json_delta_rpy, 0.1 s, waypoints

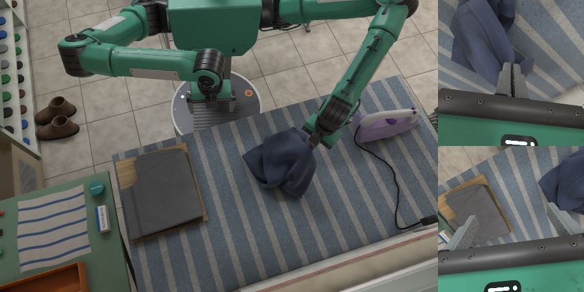R 501 -29 1160, 0 0 -100, 0 100 0, 110. L 584 306 1012, 9 -8 -99, 72 70 1, 3. Base. Camera 987 -28 2037, -38 2 -93, 6 100 -1

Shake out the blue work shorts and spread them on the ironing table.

{"right": {"position": {"x": -0.5, "y": -0.4, "z": -0.2}, "rotation": {"roll": 0.1, "pitch": -0.1, "yaw": 0.0}}, "left": {"position": {"x": -4.7, "y": -6.3, "z": 56.5}, "rotation": {"roll": -0.8, "pitch": -0.6, "yaw": 12.1}}}
